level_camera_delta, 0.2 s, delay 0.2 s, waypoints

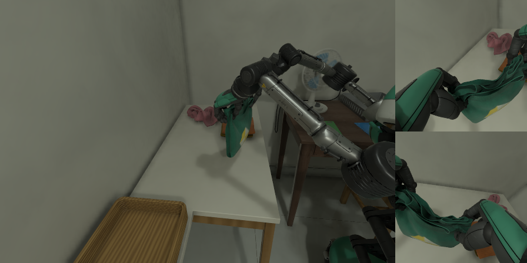R 180 297 738, -21 96 -20, -79 -4 62, 4, tips 15 38 124, 21 56 126, 5 58 125, -13 50 122, -28 52 109. L 95 296 631, 15 96 26, 77 5 -63, 3, tips 17 -41 122, 20 -60 125, 4 -58 124, -13 -55 122, -28 -57 109. Base. Camera 553, -4 48 88, 100 9 0

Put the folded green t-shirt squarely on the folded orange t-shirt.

R500500500500499501496t503519493i499487495m500494497r500500500l500500500 L500500500500499501497t500485494i500511496m500504498r501498499l500499500 B554515416
